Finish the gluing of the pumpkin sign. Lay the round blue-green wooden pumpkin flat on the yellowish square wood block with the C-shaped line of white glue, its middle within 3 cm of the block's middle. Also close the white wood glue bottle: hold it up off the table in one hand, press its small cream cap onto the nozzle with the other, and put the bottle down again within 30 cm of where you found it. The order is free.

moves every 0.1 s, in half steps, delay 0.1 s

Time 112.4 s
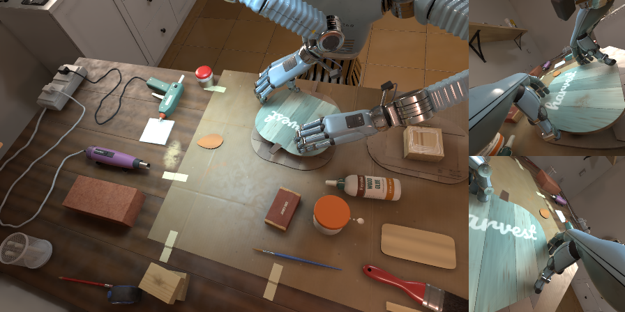C560 R505678403513597521403516484088t516539628i523645627m506641628r489639622l472641606e478587419 L529677358481597513598518507100t516470626i525353627m506353627r489352623l473349606e643632380

Rt500506501i502489502m500497500r500497500l500498500
Rt500501500i502492501 Lt503496500
Rt501499500i502494501m501500500
Rt501496499i502495501 L498502504
R503500498i502496501m500502500 L499500503
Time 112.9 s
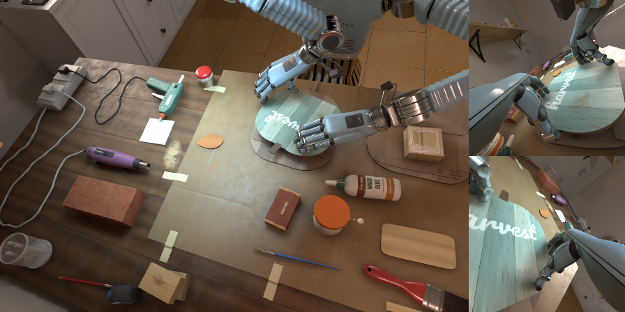C560 R505678403513597521403517484084t516541628i523643627m507639628r489636622l472639606e478587419 L529677358481597513598518507100t516470626i525353627m506353627r489352623l473349606e643632380

R500500500t500496499 L503500501t503497501
R496498505i502497501 L508498498
R492494510 L510496494t502498501
R488484512t500499500 L514486492
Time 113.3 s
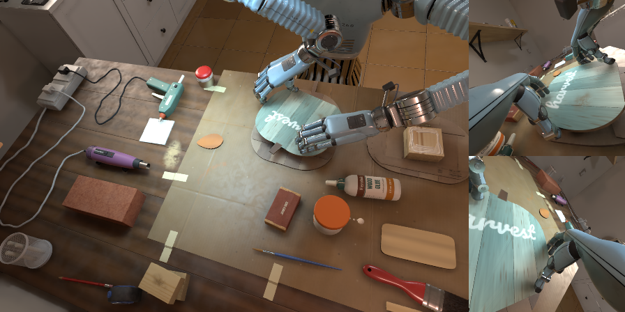C560 R504678404513597521403517483087t516537627i525641628m506640628r489636622l472639606e476587420 L530677357481597513598519507098t518467627i525353627m506353627r489352623l473349606e644632381

R485472509500498500500t500498500i500502500m500503500r500508500l501504501 L514472489t499501500
R480458505500494500500 L516458484t498502500
R473448498500488500500l501503501 L518448475
R459442485500480500500l500503500 L522442459
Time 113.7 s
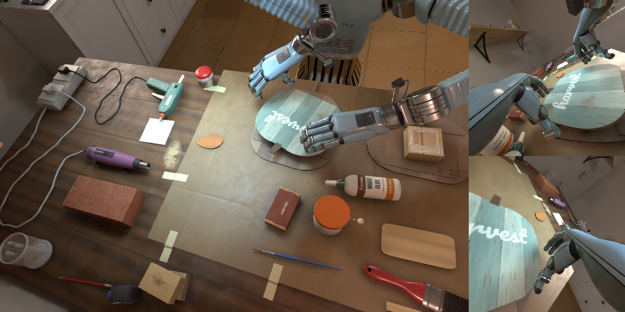C560 R499669405513597521404517478091t516535627i525643628m506643628r489644622l473643607e470583428 L534668353480597513598519508099t517469627i525353627m506353627r489352623l473349606e645630382

R445442474500472500500l500504499 L527442447e493482497
R440444470500468500500 L527444440
R443448471498468501500 L528446441
R455460476499476503500 L522460454
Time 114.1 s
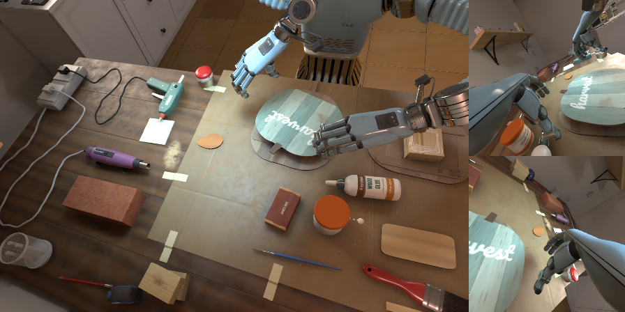C560 R487657398508597523412518456091t516535627i525643628m506643628r489644622l473647606e457584444 L540656340480597513598519507099t517469627i525353627m506353627r489352623l473349606e643627381

R472474484499484503500 L513474471
R488488491 L506488487
R497496499
R501500502500500500500
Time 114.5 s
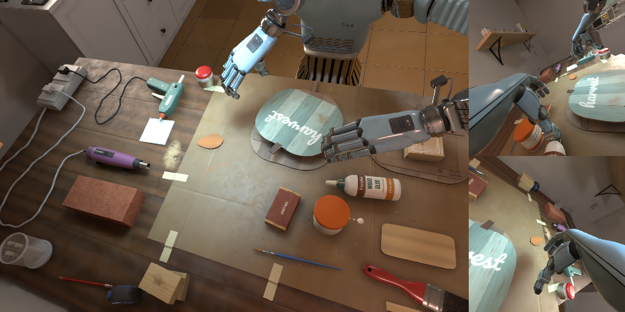C560 R483653396505597524415517450092t516535627i525643628m506643628r489644622l473647606e454585448 L542652336480597513598519508099t517469627i525353627m506353627r489352623l473349606e641626380

hold
L500498500
hold
hold
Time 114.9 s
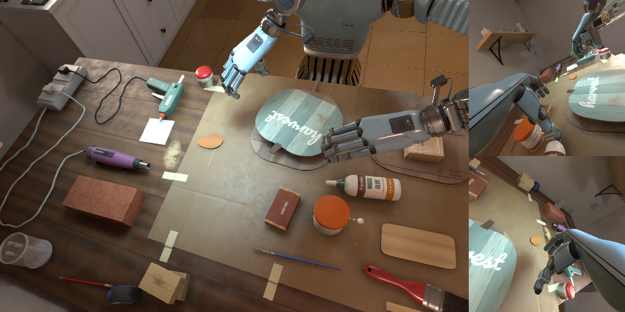C560 R483653396506597524415517450092t516535627i525643628m506643628r489644622l473647606e454585448 L542652336481597513598519508099t517469627i525353627m506353627r489352623l473349606e641626380

hold
hold
hold
hold
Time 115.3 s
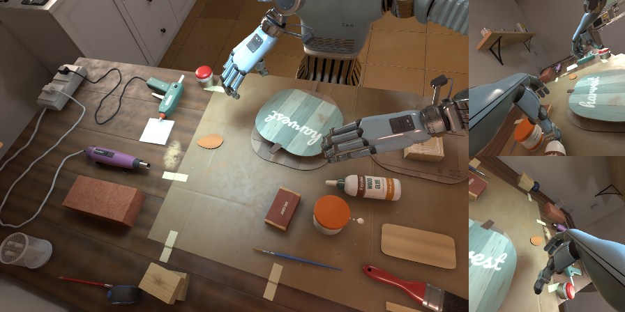C560 R483653396505597524415517450092t516535627i525643628m506643628r489644622l473647606e454585448 L542652336481597513598519508099t517469627i525353627m506353627r489352623l473349606e641626380

done
